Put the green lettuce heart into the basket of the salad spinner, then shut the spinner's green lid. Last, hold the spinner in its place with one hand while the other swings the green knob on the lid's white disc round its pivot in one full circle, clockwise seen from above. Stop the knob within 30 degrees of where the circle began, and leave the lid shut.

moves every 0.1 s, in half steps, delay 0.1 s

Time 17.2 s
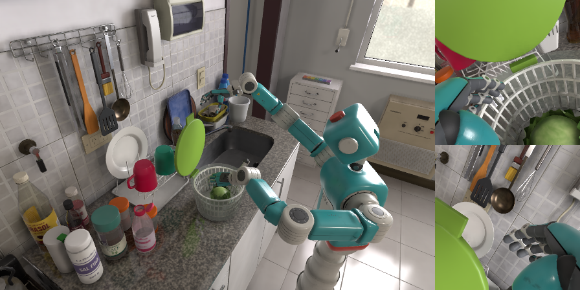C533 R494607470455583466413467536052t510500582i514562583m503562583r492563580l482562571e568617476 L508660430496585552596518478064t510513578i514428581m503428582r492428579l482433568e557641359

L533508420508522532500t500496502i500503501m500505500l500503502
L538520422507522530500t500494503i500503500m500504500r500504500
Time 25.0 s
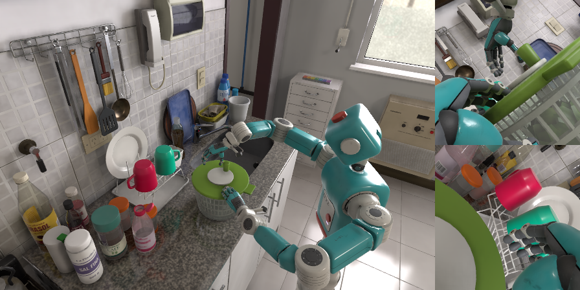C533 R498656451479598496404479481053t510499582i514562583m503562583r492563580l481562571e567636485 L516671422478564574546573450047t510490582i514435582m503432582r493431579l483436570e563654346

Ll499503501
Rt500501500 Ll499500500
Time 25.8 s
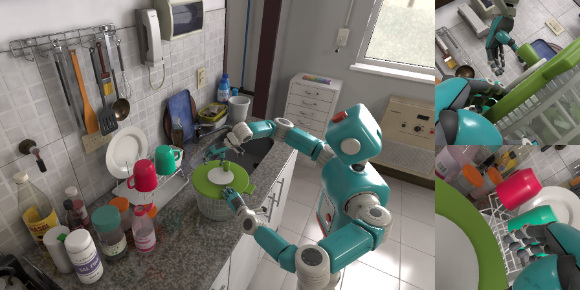C533 R499656452479598496404479482050t509502582i514562583m503562583r492563580l481562571e568637486 L516671422479564574546574450047t510490582i515435582m504431582r493431579l482433568e563654346

R514500502
R515500499t501497499
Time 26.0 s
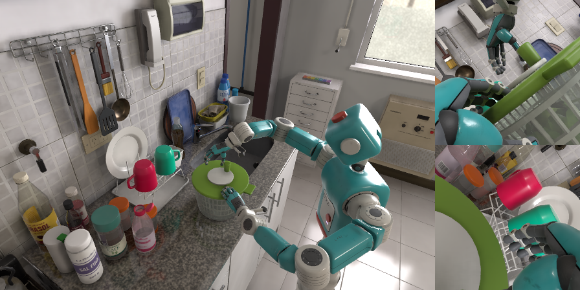C533 R500656451479598496404479481050t509502582i514562583m503562583r492563580l481562571e569637487 L516671422478564574546574450047t510490582i515435582m504431582r493431579l482433569e563654346

R514500497
R515498494t501498500
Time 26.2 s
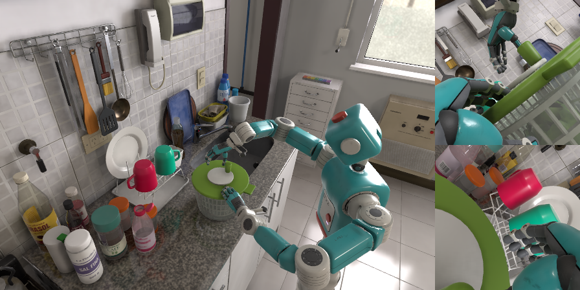C533 R502656451479598496404479481051t509501582i514562583m503562583r492563580l481562571e569637487 L516671422478564574546574450047t510490582i515435582m504431582r493431579l482434569e563654346

R517498493
R518500491t501498500
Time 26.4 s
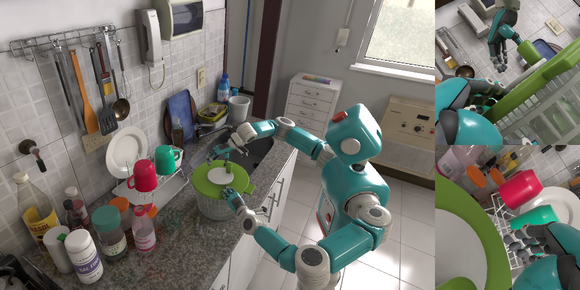C533 R503656450479598496404479481052t510500582i514562583m503562583r492563580l481562571e570637488 L516671422478564574546574450047t510490582i515435582m504431582r493431579l482434569e563654346

R518500486t501499500
R518500482 Lt501498500
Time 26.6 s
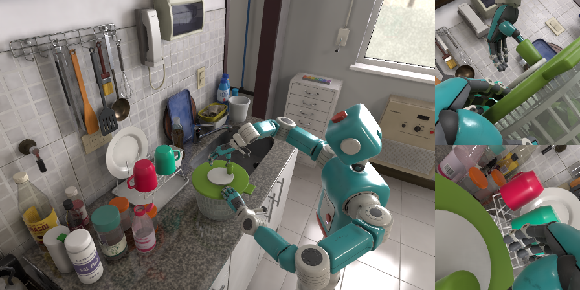C533 R505656449479598496404479482052t509500582i514562583m503562583r492563580l481562571e570637488 L516671422478564574546574450047t510490582i515435582m504431582r493431579l482434569e563654346

R515498476
R513498473
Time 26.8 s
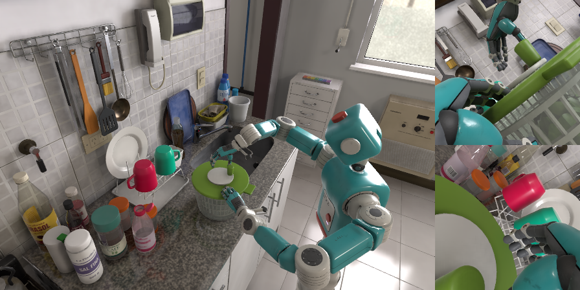C533 R506656447479598496404479481052t509500582i514562583m503562583r492563580l481562571e570636488 L516671422478564574546574450047t510490582i515435582m504431582r493431579l482434569e563654346

R507500467t503499500e488488486
R499500464
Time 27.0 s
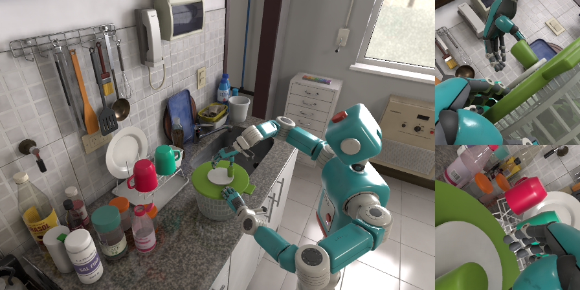C533 R507656444479598496404479481053t508499582i514562583m503562583r492563580l481562571e569635486 L516671422478564574546574450047t510490582i515435582m504431582r493431579l482434569e563654346

R489498463 Lt500498500
R481500463t504501500
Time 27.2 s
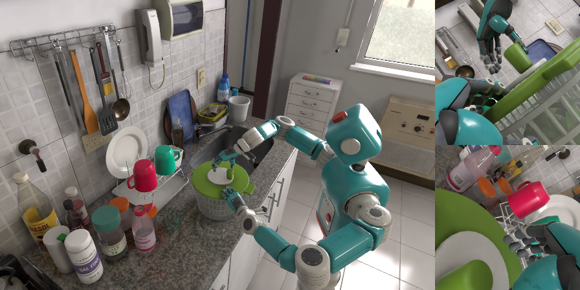C533 R507656440479598496404479481054t508498582i514562583m503562583r492563580l481562571e567634484 L516671422478564574546574450047t510490582i515435582m503431582r493431579l482434569e562654346

R473500469
R466500477t505504501
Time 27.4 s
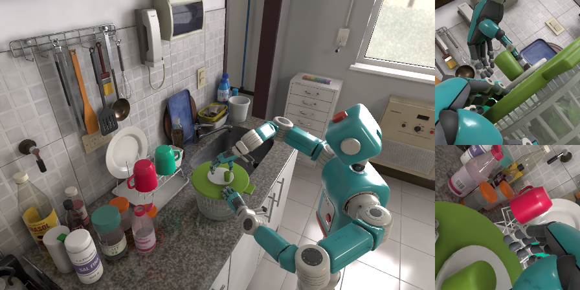C533 R504656436479598496404479481055t508497581i514562583m503562583r492563580l481562571e564634480 L516671422478564574546574450047t510490582i515435582m503431582r493431579l482434569e562654346

R460500487
R460500496t504505501
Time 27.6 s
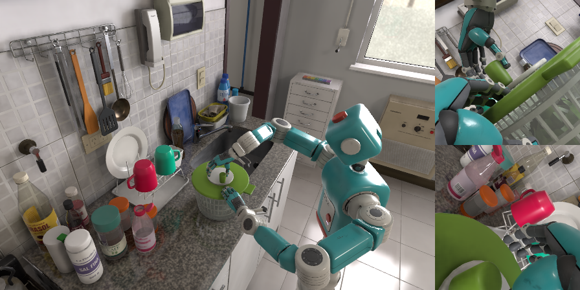C533 R500656434479598496404479481055t510497582i514562583m503562583r492563580l481562571e561634477 L516671422478564574546574450047t510490582i515435582m503431582r493431579l482434569e562654346

R462498509
R465498519t501505500
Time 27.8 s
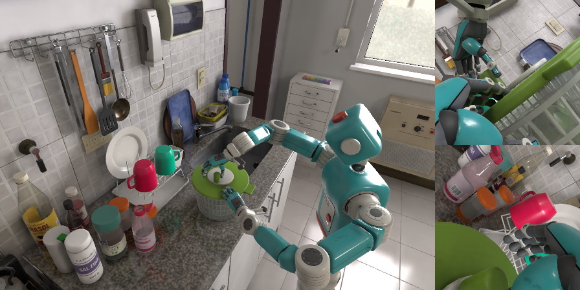C533 R496656434479598496404479481053t513499582i514562583m503562583r492563580l481562571e560634474 L516671422479564574546574450047t510490582i515435582m504431582r493431579l482434569e562654346

R473498526t498502500
R480500531t497500500
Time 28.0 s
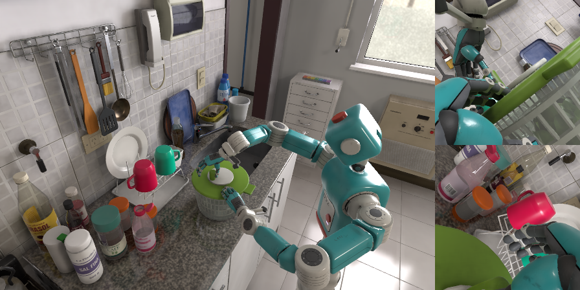C533 R492656436479598496404479481050t513502582i514562583m503562583r492563580l481562571e559635473 L516671422479564574546574450047t510490582i515435582m504431582r493431579l482434569e562654346

R486500534t497498500
R492500536
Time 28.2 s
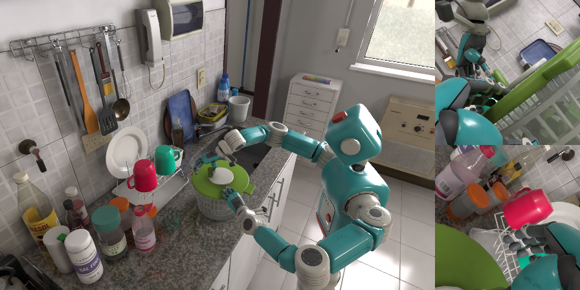C533 R490656439479598496404479481051t512501582i514562583m503562583r492563580l481562571e559635473 L516671422479564574546574450047t510490582i515435582m504431582r493431579l482434569e562654346

R498498535
R504498534t497500500
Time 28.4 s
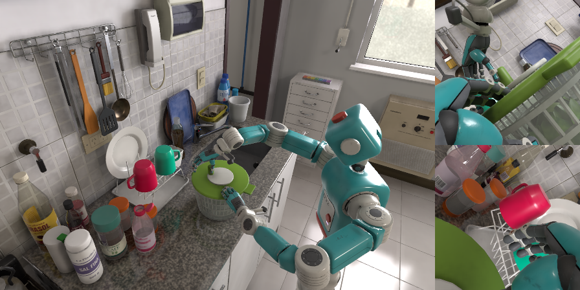C533 R489656442479598496404479482052t512499582i514562583m503562583r492563580l481562571e560635474 L516671422479564574546574450047t510490582i515435582m504431582r493430579l482434569e562654346

R509500531t496501500
R513500529
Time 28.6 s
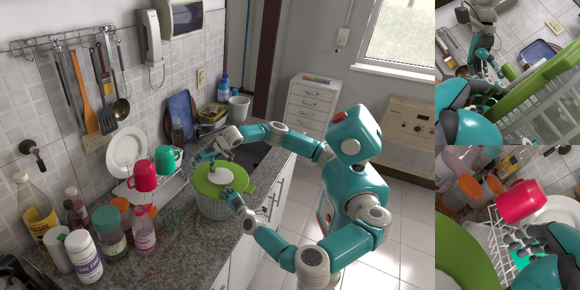C533 R490656445479598496404479482052t512500582i514562583m503562583r492563580l481562571e561636477 L516671422479564574546573450047t510490582i515435582m504431582r493430579l482434569e562654346

R517500525t496500500
R519500519
